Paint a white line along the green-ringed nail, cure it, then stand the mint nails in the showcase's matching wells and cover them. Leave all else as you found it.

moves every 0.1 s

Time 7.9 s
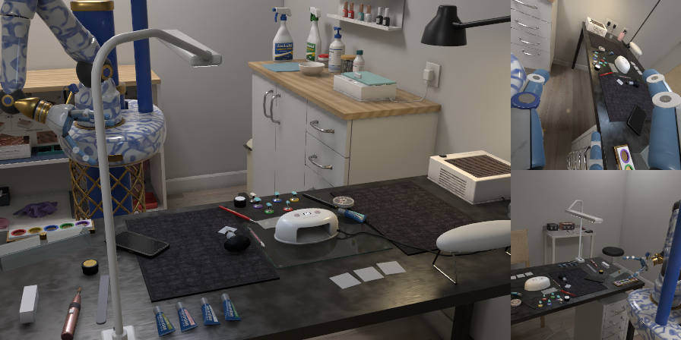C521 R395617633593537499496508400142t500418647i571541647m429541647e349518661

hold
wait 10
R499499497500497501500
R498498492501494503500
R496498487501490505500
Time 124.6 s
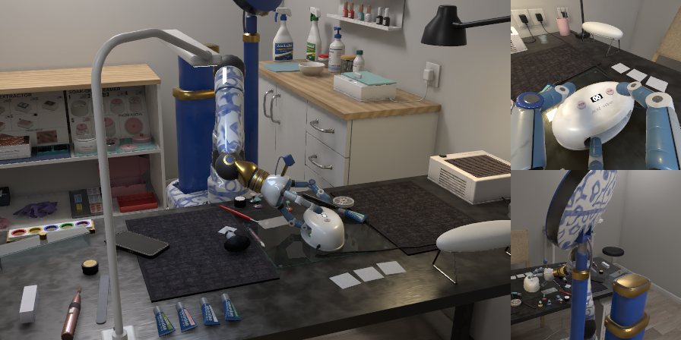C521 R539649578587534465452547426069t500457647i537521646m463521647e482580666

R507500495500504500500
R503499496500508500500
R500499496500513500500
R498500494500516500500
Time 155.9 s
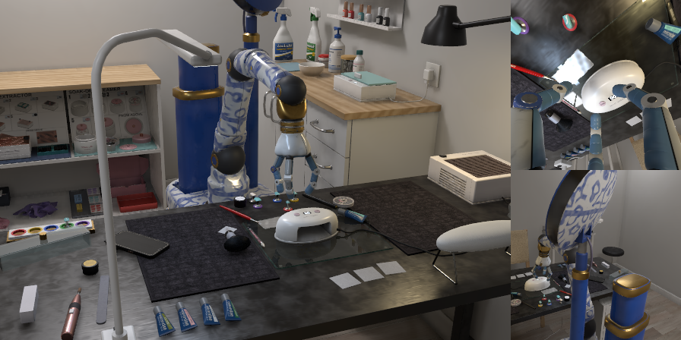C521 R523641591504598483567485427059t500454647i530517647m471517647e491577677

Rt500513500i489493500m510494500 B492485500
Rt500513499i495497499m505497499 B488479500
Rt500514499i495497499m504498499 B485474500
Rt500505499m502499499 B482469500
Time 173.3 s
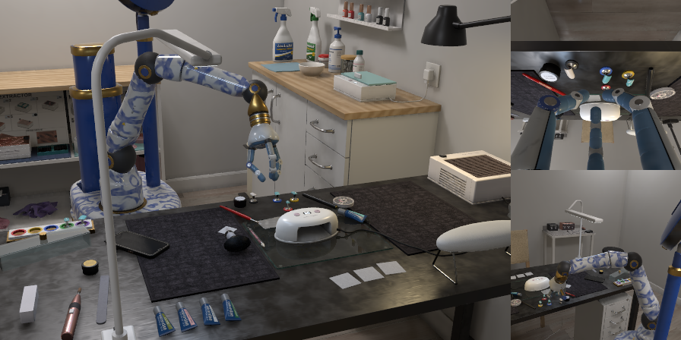C521 R512648634516583447595473487024t500480647i517510647m483510646e424582685

R508515502499498499500
R501509499
hold
hold
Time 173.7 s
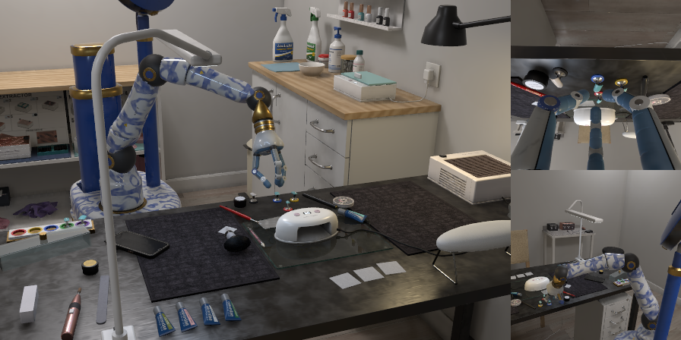C521 R514652634518583447595472489024t500480647i517510647m483510646e426583685

hold
hold
R501504498500502500500
R503509495500503500500
R505514492500503500500
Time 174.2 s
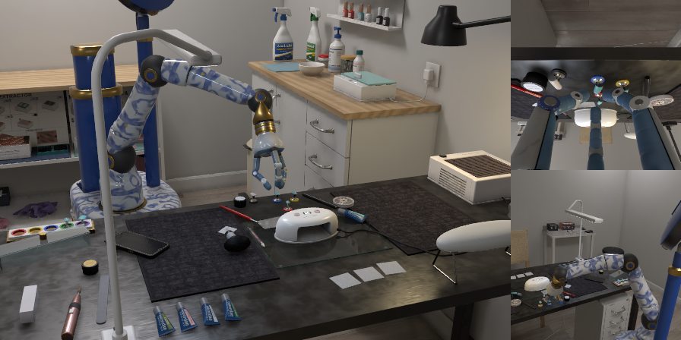C521 R514654633517583446595472486024t500480647i517510647m483510646e427584684

R505515491
R503513492
R501510493
hold
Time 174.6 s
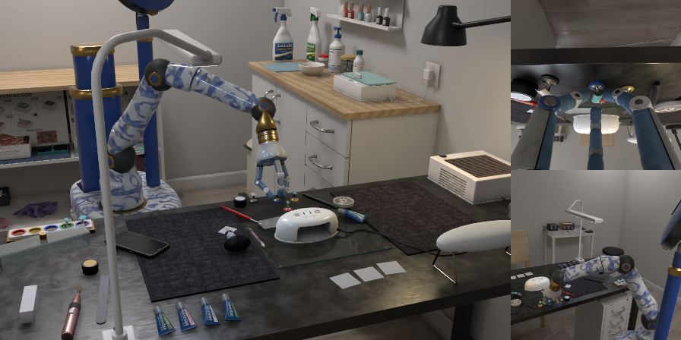C521 R516660630516583446595472485024t500480647i517510647m483510646e430586682

R500502499
hold
Rt500505500i495497500m504498500
hold
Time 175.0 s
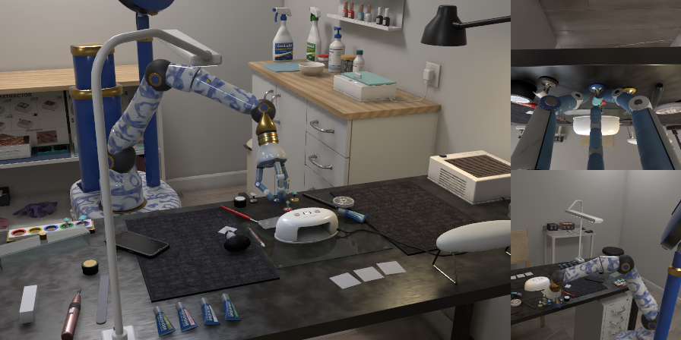C521 R516661629516583446595472485022t500481647i517510647m483510647e430586682

Rt500505500m504498500
Rt500505500i495497500m504498500
Rt500505500i496497500m504498500
Rm504497500
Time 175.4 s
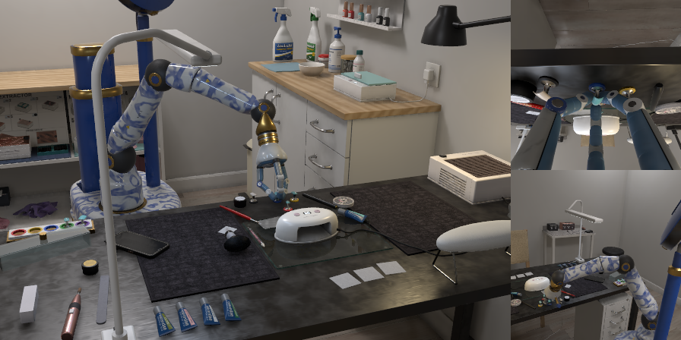C521 R516660629516583446595472485008t500488647i510506647m488507647e430586682

Rt500503499i496497498m504498498
Rt500504498i494497497m505497497
R500497500m504498498
R500493500
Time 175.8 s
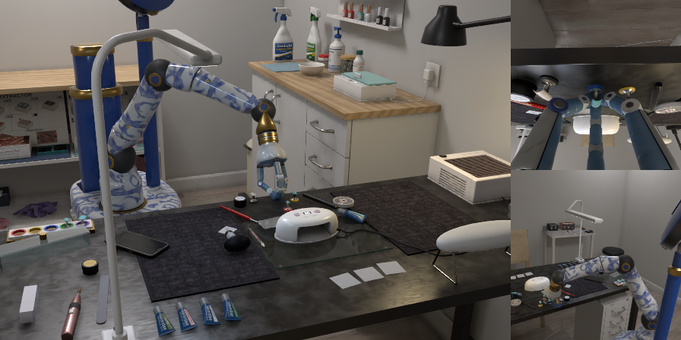C521 R516660629516583446595472485001t500491645i507504646m492504645e430586682

R500488500
R500483500
R500482500
R500486500
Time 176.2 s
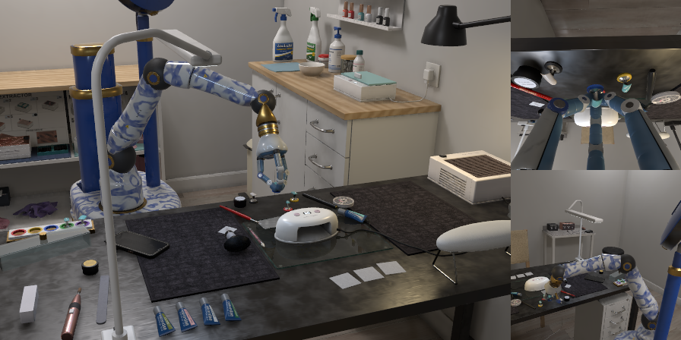C521 R516653629516583446595472485001t500491645i507504646m493504645e429586683

R501491500
hold
hold
hold
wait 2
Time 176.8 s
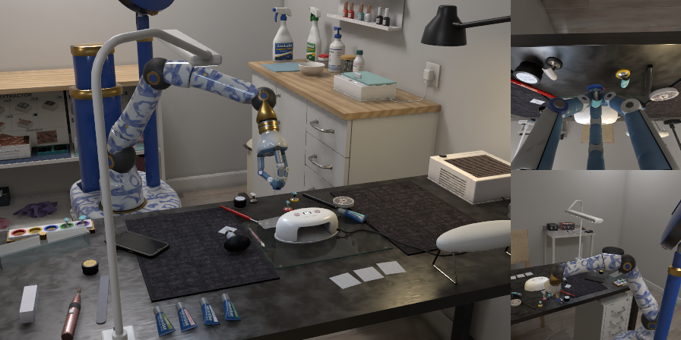C521 R516652629516583446595472485001t500491645i507504646m493504645e429585683

R498493499
R494487497
R481487493500499500500
R466491487501497499500
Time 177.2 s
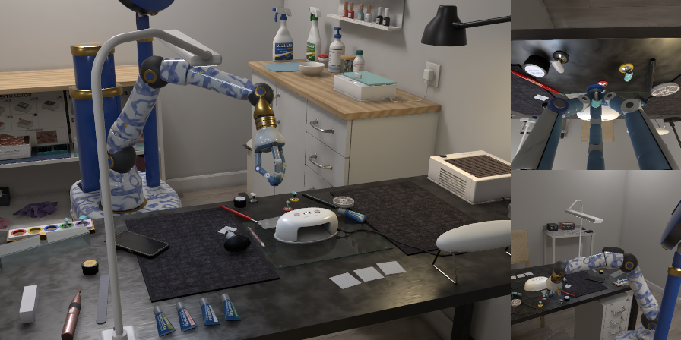C521 R513648628516583446595472486001t500491645i507504646m493504645e425583683

R454493483501496499500
R449496482500496499500
R448498481500496499500
R447499481500496500500
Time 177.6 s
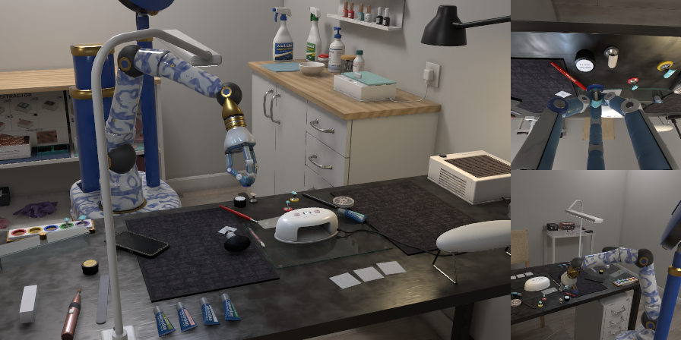C521 R492646621522582447595470492001t500491645i507504646m493504645e408576689

R447499480500496500500
R448498481500496499500
R448498480500496499500
R448499480500496500500
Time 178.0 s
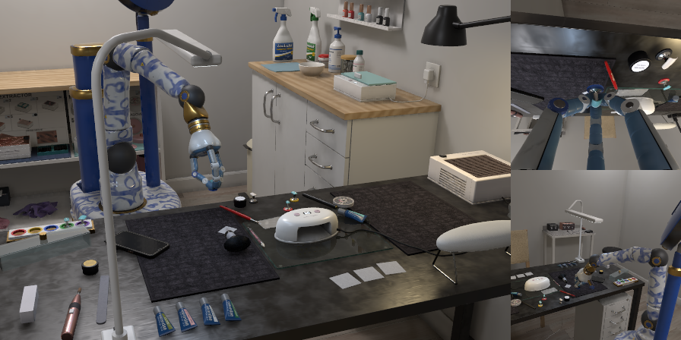C521 R469646613526582449595469498001t500491645i507504646m493504645e394573697

R448499480500496500500
R448498481500496500500
R448498481500495500500
R448499480500495500500
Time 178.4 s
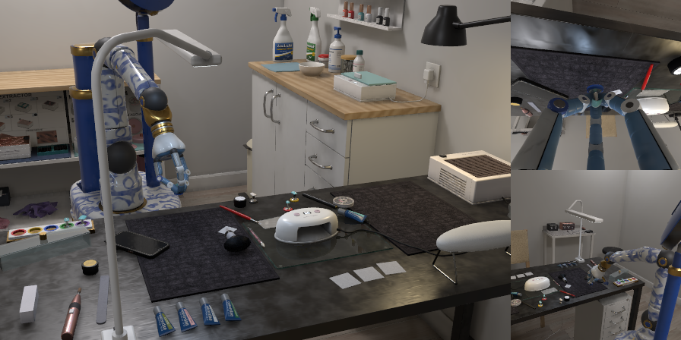C521 R446646605530581450594468505001t500491645i507504646m493504645e387573703

R448499480500496500500
R448499481500496500500
R448499481500495500500
R447499480500495500500
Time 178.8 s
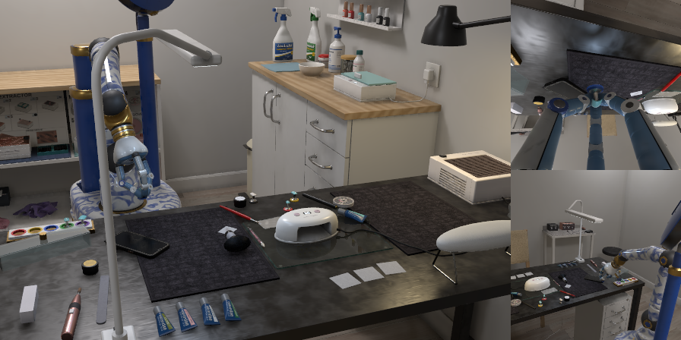C521 R424645597535581453594466511001t500491645i507504646m493504645e384573703

R448499480500496500500
R448500480500496500500
R448500480499496500500
R448499480499496499500
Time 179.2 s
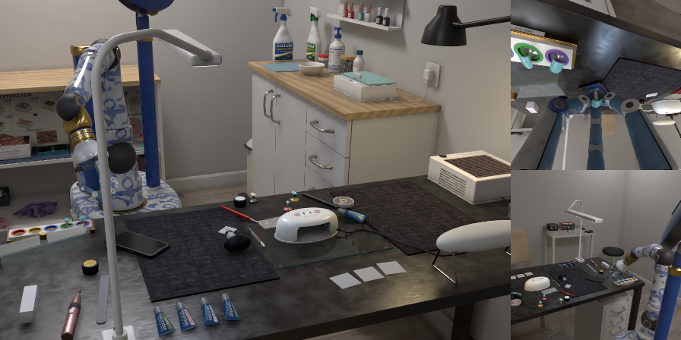C521 R401645589539581455592465517000t500491645i507504646m493504645e387574695

R448499481500496499500
R448500481500495500500e515508455
R452504482499496500500e512512453
R460508484499497500500e504513458
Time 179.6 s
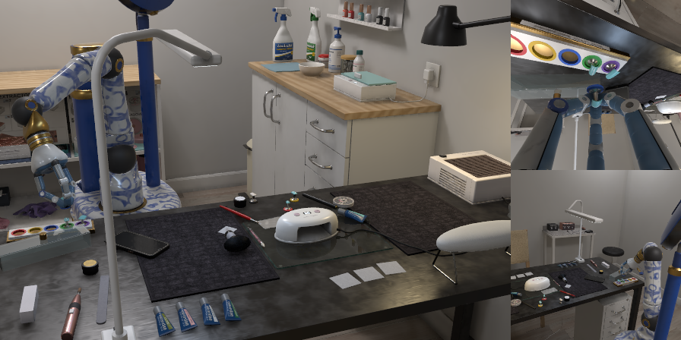C521 R380645582543580458590464523000t500491645i507504646m493504645e392577677

R475512490
R489514496500499500500
R498509500
hold
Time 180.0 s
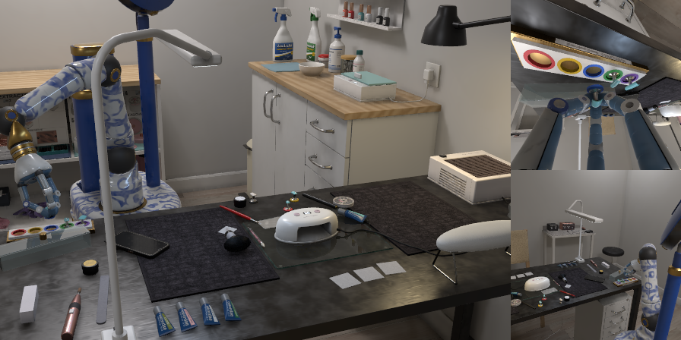C521 R373650579544580459590464525000t500491645i507504646m493504645e392580668

R501500501
hold
R500500500
hold
hold
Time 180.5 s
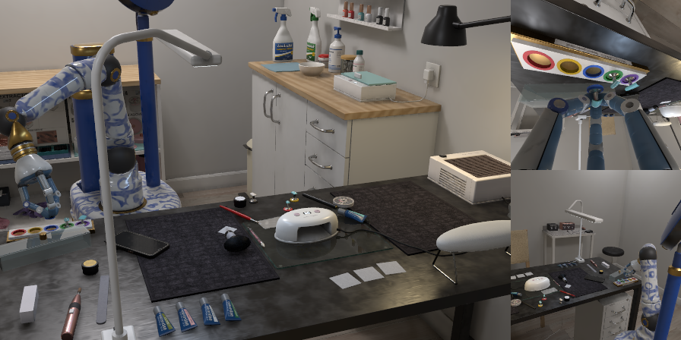C521 R373650579544580459590464525000t500491645i507504646m493504645e392580669

R500503500
R500507499
R500510499
R500512500
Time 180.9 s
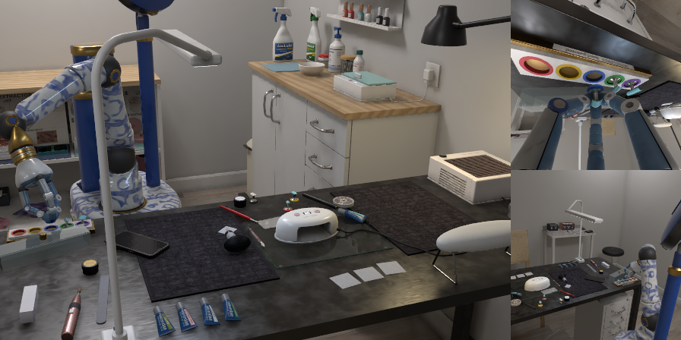C521 R373653579544580459590464525000t500491645i507504646m493504645e392580667

R500511500
R500508500
R500504500
hold
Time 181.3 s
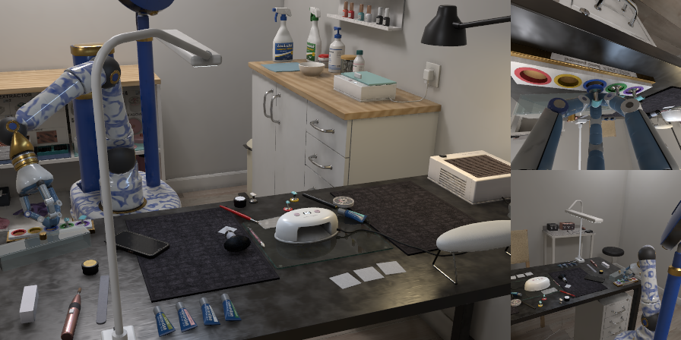C521 R373656579544580459590464525000t500491645i507504646m493504645e392581666

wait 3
R500502500
R499505500
R499505501
R500504501i498499499
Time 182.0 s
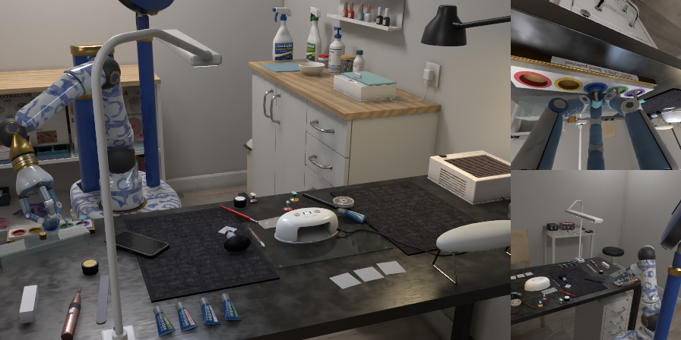C521 R373658579544580459590464525000t500493645i506504645m493504645e392581666

R500504501t500497501i501500500m499501500
Rt500493501i506503501m494503501
Rt500489502i509505501m491505502
Rt500489502i509505501
